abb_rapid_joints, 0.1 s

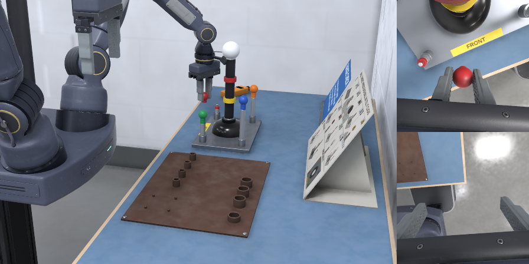R joints -6 2 -11 70 -20 105 -11, 366 -375 1229, 0 0 -100, 0 -100 0, 110. L joints 48 22 10 100 -25 48 -54, 356 490 882, 0 -1 -100, -49 -87 0, 28. Torso joints 501. Base. Camera 774 -1291 1482, -22 90 -37, 97 24 1
T_ROB_R: MoveAbsJ [-5.7,1.7,-11.1,70.1,-20.4,105.4,-11.3], vmax, fine, tool0;
T_ROB_R: g_MoveTo 110.0;
T_ROB_L: MoveAbsJ [48.4,21.6,9.7,100.4,-25.3,47.9,-54.0], vmax, fine, tool0;
T_ROB_L: g_MoveTo 28.2;
Set_torso [500.7];
Set_base [0.0,0.0,0.0];

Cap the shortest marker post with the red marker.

T_ROB_R: MoveAbsJ [-5.7,1.7,-11.0,69.9,-20.4,105.5,-11.3], vmax, fine, tool0;
T_ROB_L: MoveAbsJ [51.7,26.5,11.4,89.8,-24.9,52.7,-58.5], vmax, fine, tool0;
T_ROB_L: g_MoveTo 18.1;
Set_base [-0.2,-0.1,0.0];
